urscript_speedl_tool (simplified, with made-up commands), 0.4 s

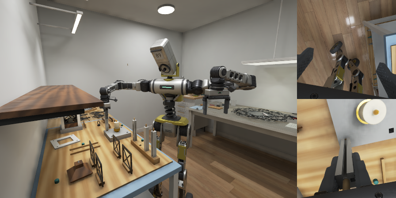R -346 322 1050, 0 100 0, 55 0 -83, 22. L 358 194 702, 0 100 0, -99 0 -13, 110. Base. Camera 486, 0 17 99, 100 1 0

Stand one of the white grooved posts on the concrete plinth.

right: speedl(in_tool([0.000, 0.000, 0.022, 0.00, 0.00, 0.00]), a=5)
right: rq_move(255)
left: speedl(in_tool([0.000, 0.000, 0.000, 0.00, 0.00, 0.00]), a=5)
left: rq_move(0)
set_base([0.000, 0.000, 0.000])
